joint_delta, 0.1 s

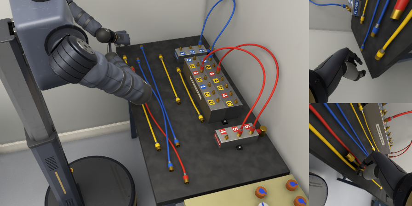R joints 40 -6 -100 81 13 -109 94, 343 52 874, -13 -38 -92, 98 -19 -7, 0, tips 14 40 125, 16 53 126, 7 44 67, -10 42 59, -22 41 53. L joints 11 67 -61 110 -16 -64 56, 413 438 908, 12 66 -75, -98 18 0, 10, tips 15 -29 124, 15 -64 125, 7 -44 74, -10 -40 66, -21 -39 60. Torso joints 880. Base. Camera 8 -914 1888, 28 63 -72, 91 -41 0

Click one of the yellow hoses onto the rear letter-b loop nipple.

R468555541591425521517500t501509497i501491497m500500500r500499499l500500501 L499474494517490461490501t500499500i499499500m500500500r500500499l500500500 B500500500
